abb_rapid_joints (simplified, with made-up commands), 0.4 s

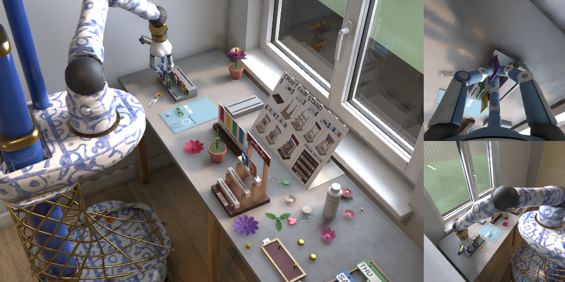R joints -65 70 -35 76 45 47 18, 462 390 62, 3 0 -100, 100 0 3, 9, tips 0 -13 147, 11 7 146, -10 7 147. Torso joints 502. Base. Camera -213 -1244 1320, 35 64 -69, 88 -48 0
MoveAbsJ [-65.4,70.4,-35.1,75.7,45.4,46.8,17.7], v10, fine, tool0;
g_MoveTo 9.0;
Set_thumb [0.0,-12.6,147.1];
Set_index [10.9,6.8,146.4];
Set_middle [-10.2,6.6,146.9];
Set_torso [501.8];
Set_base [0.0,0.0,0.0];

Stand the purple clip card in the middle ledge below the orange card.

g_MoveTo 0.0;
Set_thumb [0.0,0.6,140.6];
Set_index [-1.7,-1.6,137.8];
Set_middle [2.6,-2.8,138.0];
Set_base [0.1,0.1,0.0];
